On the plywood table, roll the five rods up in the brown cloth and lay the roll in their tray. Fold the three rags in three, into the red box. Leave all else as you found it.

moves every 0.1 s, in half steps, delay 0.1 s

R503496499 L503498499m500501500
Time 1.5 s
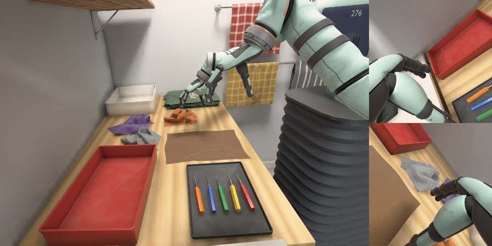C526 R507583473500600500402500481081t513490603i518589604m503590605e577537536 L526539369500600500598500519081t513510603i518411604m503410605e590538327

L506506499t500494501i500506501m500506500
L508520498t500489501i500511501m500512500
L512534501500502500500t500488501i500513501m500512500
L514548500500504500500t500488500i500511500m500512500
L516556499500504500500t500489500i500511500m500512500
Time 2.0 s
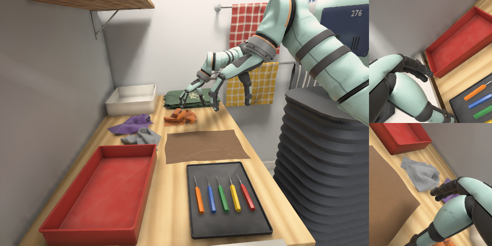C526 R507582473500600500402500481081t513490603i518589604m503590605e577537536 L528545369500600500598500518063t513499605i518424606m504423605e592541327

L516558499500504500500t500488500i500510500m500512500
L516556501t500488500i500511500m500512500
L516556501502504501500t500489500i500507500m500505500
L517558500t500497500i500506500m500505500
L516556499500502500500t500497500m500504500
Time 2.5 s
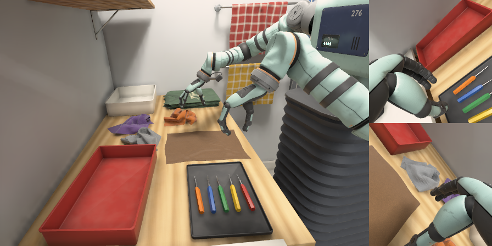C526 R507582473500600500402500481081t513490603i518589604m503590605e577537536 L531562369500600500599500514032t513482605i518438606m504438605e603551327

L516556499499504502500t500498499i500504499m500502499
L516556499t501489498i500508498m500504499
L516556499500504500500t500498500i500502500m500501500
L516558501t500495499i500503500m500502500
L516558501500504500500t499504501i500496501m500499501
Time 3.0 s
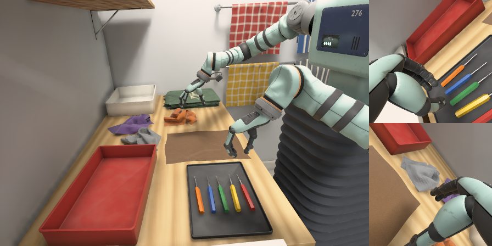C526 R507582473500600500402500481081t513490603i518589604m503590605e577537536 L535579369500600500599500511020t513477604i518445605m504442605e613556326

L516556499
L516556499502504501500
L514556500
L516556501500502500500
L516556499500504500500
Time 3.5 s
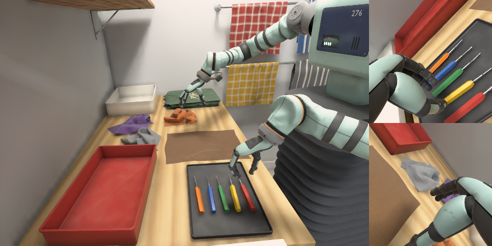C526 R507582473500600500402500481081t513490603i518589604m503590605e577537536 L539596369500600500600500508025t512480605i518442605m504442606e621560326

L514548500
L510532500
L507518500500502500500
hold
hold
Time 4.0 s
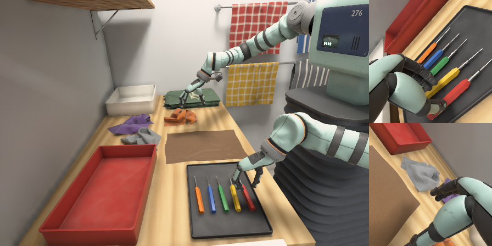C526 R507582473500600500402500481081t513490603i518589604m503590605e577537536 L541606369500600500600500506026t512480605i518442605m504442606e625562326

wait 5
L503496499
hold
hold
Lt500499500i500501500m500501500
L503502499
L503506499
L503508499
L503508499
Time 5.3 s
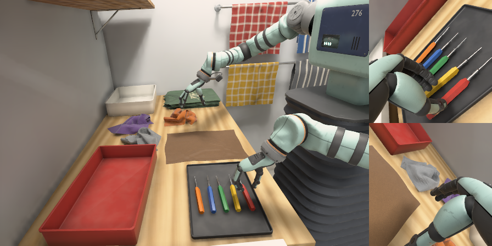C526 R507582473500600500402500481081t513490603i518589604m503590605e577537536 L542607369500600500600500506024t513479605i518442605m504442606e625562326

L502508501501500503500
L502508501
L503508499
L503510499
L503510499
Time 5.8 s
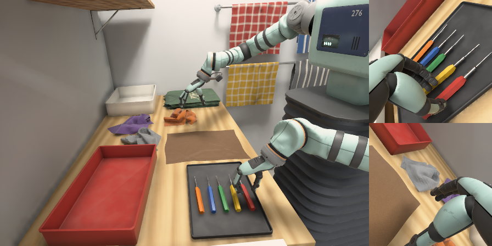C526 R507582473500600500402500481081t513490603i518589604m503590605e577537536 L542610369499600500600501506024t513479605i518442605m504442606e626563327

L503508499
L503508499
L503508499
L501508498
L500506500
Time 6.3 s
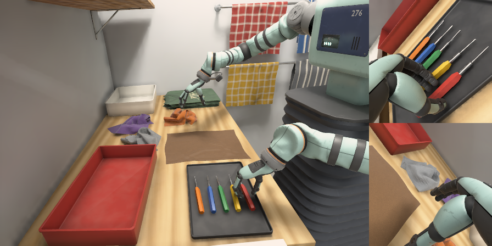C526 R507582473500600500402500481081t513490603i518589604m503590605e577537536 L542613369499600500600501506024t513479605i518442605m504442606e627564328

L502504501
L503502499
L501500498
hold
hold
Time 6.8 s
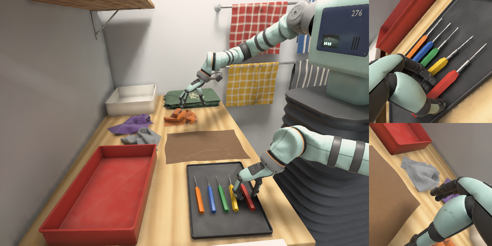C526 R507582473500600500402500481081t513490603i518589604m503590605e577537536 L542615369499600500600501506024t513479605i518442605m504443606e627564328

L500498500500498500500t500497500i500503500m500503500
Lt500495500i500506500m500506500
L500498500501500498500t500495500
Lt500495500i500506500m500506500
Lt500495500i500506500m500506500
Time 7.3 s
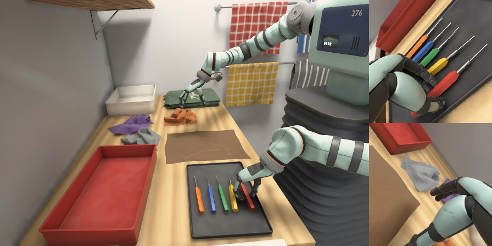C526 R507582473500600500402500481081t513490603i518589604m503590605e577537536 L541615369500600500600500506015t513475605i518447606m504447606e626564328

Lt500498499i500502499m500501499
Lt501493497i500504498m500502498
Lt501487496i500506497m500503498
Lt501485495i499508497m500504498
hold
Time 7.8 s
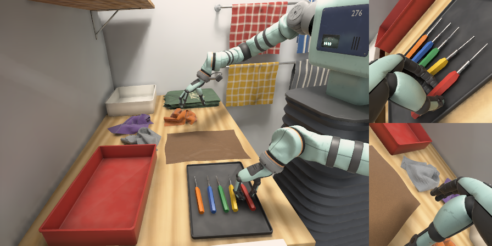C526 R507582473500600500402500481081t513490603i518589604m503590605e577537536 L541615369500600500600500506012t513474604i518450605m504449605e626564328

Lm500505498
hold
Lt501487496
hold
hold
L501480498
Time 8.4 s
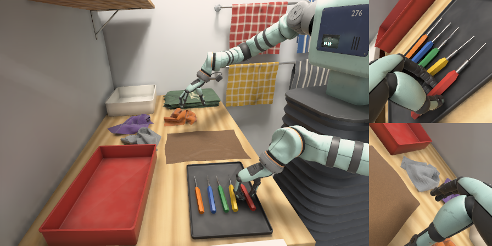C526 R507582473500600500402500481081t513490603i518589604m503590605e577537536 L541615369500600501600500506011t513473604i517449605m503449605e626564328

L502460501
L501446513e486494495
L499442526e479496505
L497458547e475508526
L496478565498502499500
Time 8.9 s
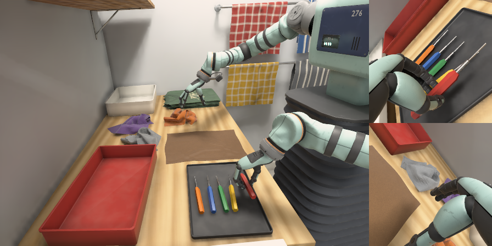C526 R507582473500600500402500481081t513490603i518589604m503590605e577537536 L541605372500600501600500506011t513473604i517450605m503449605e624563328

L496492573
L495496574
L495498574502502501500
L496498573
L498496574500502500500e474506552
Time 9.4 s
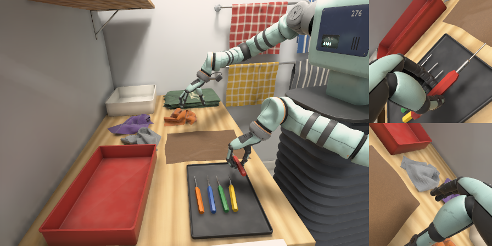C526 R507582473500600500402500481081t513490603i518589604m503590605e577537536 L539602392501600500600499505011t513473604i517450605m503449605e617568342

L496496573e472502551
L496498573499502502500
L496496573
L496496573502502501500
L496496573
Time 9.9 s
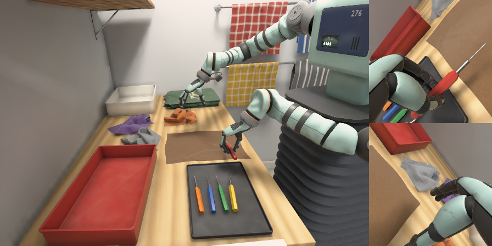C526 R507583473500600500402500481081t513490603i518589604m503590605e577537536 L537602412500600499600500503011t513473604i517450605m503449605e610569358

L496496573500502500500e475488553
L496496573e470482550
L496500573502502501500e463476543
L495506570e456468535
L498526552502502501500e455466523
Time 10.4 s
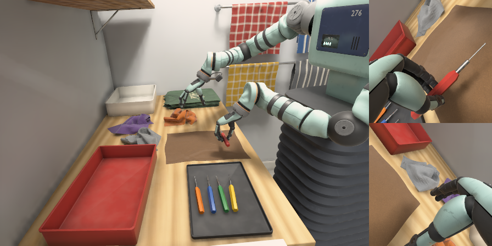C526 R507583473500600500402500481081t513490603i518589604m503590605e577537535 L536603434500600499600500502011t513473604i517450605m503449605e602565373

L501544534e462470513
L500544514e469476506
L500532500e478482500
L502516497e488490496
hold
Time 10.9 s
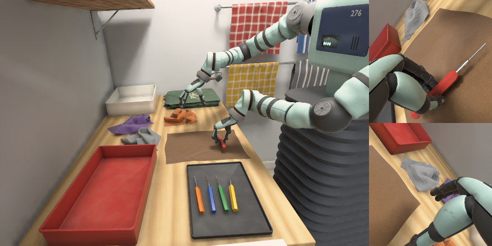C526 R507582473500600500402500481081t513490603i518589604m503590605e577537535 L535613442500600499600500501011t513473604i517450605m503450605e593558377

Lt500487496i500509497
hold
hold
L502500497
L502504497e491492499
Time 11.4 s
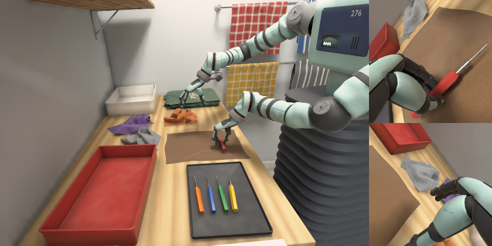C526 R507582473500600500402500481081t513490603i518589604m503590605e577537536 L535614442500600500600500501011t512473604i517450605m503449605e593557376

L504504498e488488499
L504502498e490492500
hold
L501498498
hold
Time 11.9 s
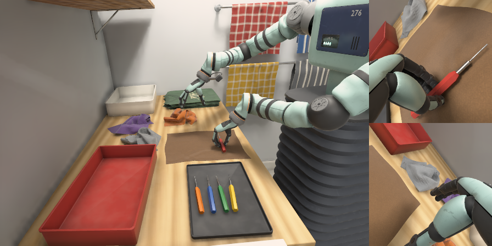C526 R507583473500600500402500481081t513490603i518589604m503590605e577537535 L535615442500600500600500501011t512473604i517450605m503449605e591556376

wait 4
L504496498
hold
hold
hold
Lt500493498i500504499m500502499
Lt500499500i500501500m500501500
Lt500501500i500499500m500499500
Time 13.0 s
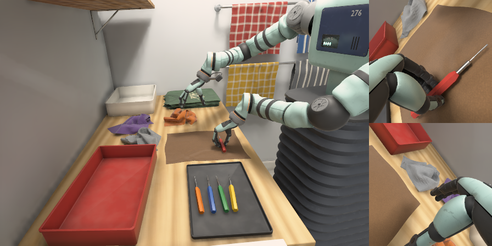C526 R507582473500600500402500481081t513490603i518589604m503590605e577537536 L535615442500600500600500501012t512473604i517449605m503449605e591556376

Lt500502500i500498500m500498500
Lt500502500i500498500m500498500
Lt500502500i500497500m500497500
Lt500503500i500496500m500495500
Lt501503500i500496500
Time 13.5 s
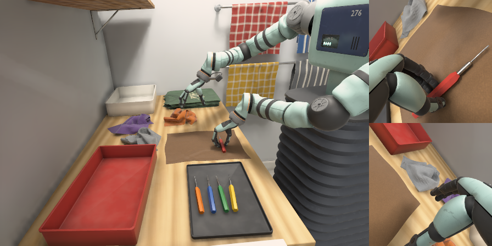C526 R507582473500600500402500481081t513490603i518589604m503590605e577537536 L535615442500600500600500501018t512477604i517446605m503446605e591556376

hold
hold
hold
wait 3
L501480498e486488495
L501458498e477480487
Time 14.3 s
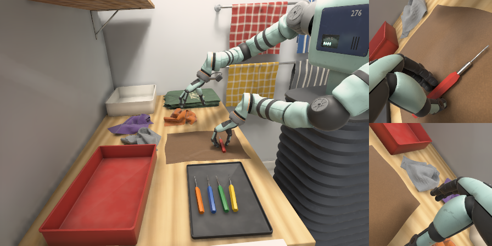C526 R507583473500600500402500481081t513490603i518589604m503590605e577537536 L535615442500600500600500501024t513479604i517443605m503442605e591556376

L501444491e480484479
L502436480e488490472
L501452457e493494454
L498472436498502499500
L498488426498504499500
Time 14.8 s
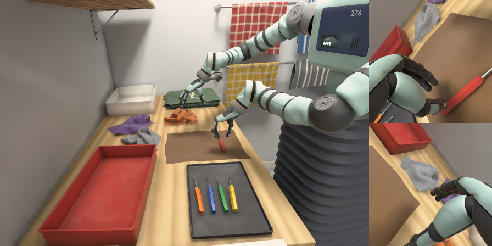C526 R507582473500600500402500481081t513490603i518589604m503590605e577537536 L535602435500600500600500500024t513479604i517443605m503442605e587553367

L499496424e515506433
L499498421500502500500e519504433
L497498423
L499498424500502500500
L499498424
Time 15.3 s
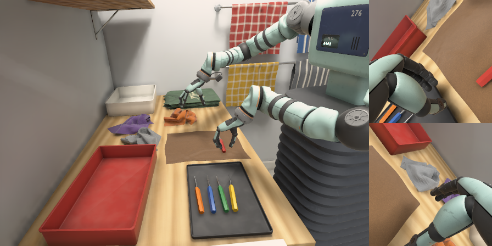C526 R507582473500600500402500481081t513490603i518589604m503590605e577537536 L534601414500600500600500498024t513479604i517443605m503442605e591553348

L499498424500502500500
L497498423500502500500e514476437
L497496423500502500500
L499496424500504500500
L499498424
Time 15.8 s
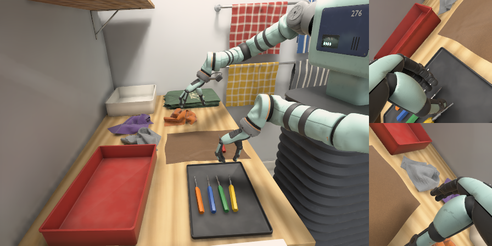C526 R507582473500600500402500481081t513490603i518589604m503590605e577537536 L533601393500600500600500495024t513479604i517443605m503442605e596548330

L499498424
L499500424500502500500
L500506427
L499526441500502500500e515484474
L498544460
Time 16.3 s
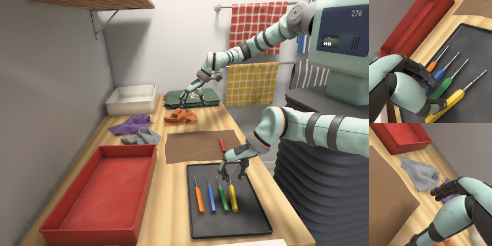C526 R507582473500600500402500481081t513490603i518589604m503590605e577537536 L532603372500600500600500493024t513479604i517443605m503442605e604542317

L500544478
L502534494
L503516499
L503502502500500500500
hold
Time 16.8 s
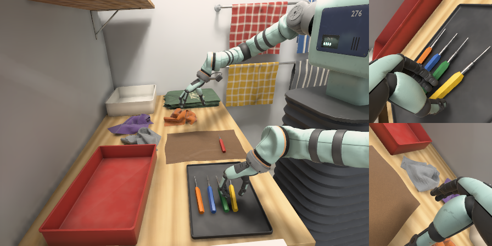C526 R507582473500600500402500481081t513490603i518589604m503590605e577538536 L532612368500600500600500493024t513479604i517443605m503442605e606543317

hold
hold
hold
L500496500
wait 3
L502500501
L502504501
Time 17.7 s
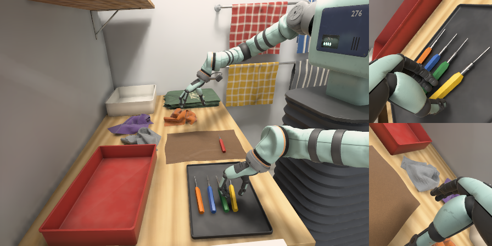C526 R507582473500600500402500481081t513490603i518589604m503590605e577538536 L532612369500600500600500493024t513479604i517443605m503442605e605543317

L503508499
L503508499
L503506499
L503508499
Lm501499500
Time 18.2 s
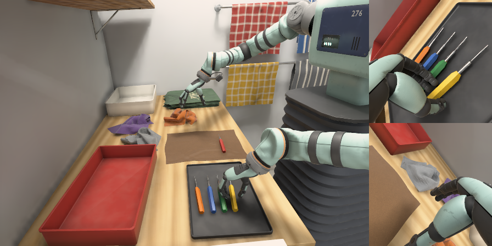C526 R508582473500600500402500481081t513490603i518589604m503590605e577538536 L532614369499600500600501493024t513479604i517443605m503443605e606544318

L503508499499500497500
hold
hold
L502510501t500495500i500505500m500502501
L500512500
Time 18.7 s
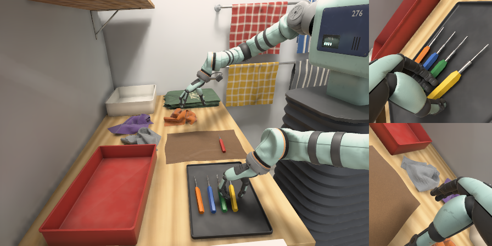C526 R508582473500600500402500481081t513490603i518589604m503590605e577538535 L532614369499600499600501493023t513479604i517443605m504444604e606545318

L500514500502500494500t500495500i500506500m500502501
L500514500t500495500i500506500m500501502
Li500505500m500504501
L503508499t500499500i500501500m500505500
Lm500506500
